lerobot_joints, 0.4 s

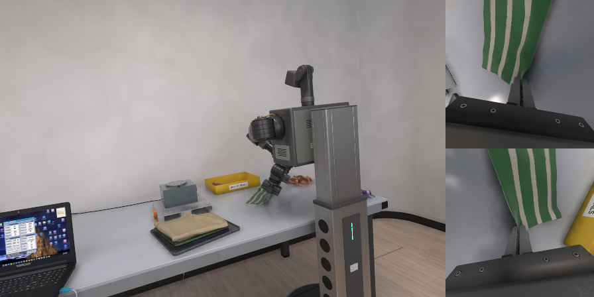R joints 84 19 -126 104 -30 -31 31, 511 -69 21, 35 31 -88, 66 59 47, 3. L joints 85 -22 -140 122 -80 -26 11, 336 125 21, 35 31 -88, -66 -59 -47, 3. Torso joints 765. Base. Camera -990 899 545, 92 -37 -12, -38 -92 -11
{"right_j1.pos": 83.6, "right_j2.pos": 18.6, "right_j3.pos": -125.5, "right_j4.pos": 104.2, "right_j5.pos": -30.1, "right_j6.pos": -31.3, "right_j7.pos": 31.3, "right_grip.pos": 2, "left_j1.pos": 84.6, "left_j2.pos": -21.8, "left_j3.pos": -140.4, "left_j4.pos": 121.5, "left_j5.pos": -79.7, "left_j6.pos": -25.5, "left_j7.pos": 11.4, "left_grip.pos": 2, "t1.pos": 765.4, "forward.pos": 0.0, "left.pos": 0.0, "turn_left.pos": 0.0}

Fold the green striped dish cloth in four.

{"right_j1.pos": 83.6, "right_j2.pos": 18.5, "right_j3.pos": -125.5, "right_j4.pos": 104.1, "right_j5.pos": -30.1, "right_j6.pos": -31.2, "right_j7.pos": 31.3, "right_grip.pos": 18, "left_j1.pos": 84.7, "left_j2.pos": -21.7, "left_j3.pos": -140.3, "left_j4.pos": 121.7, "left_j5.pos": -79.7, "left_j6.pos": -25.5, "left_j7.pos": 11.3, "left_grip.pos": 18, "t1.pos": 765.4, "forward.pos": 0.2, "left.pos": 0.0, "turn_left.pos": 0.0}
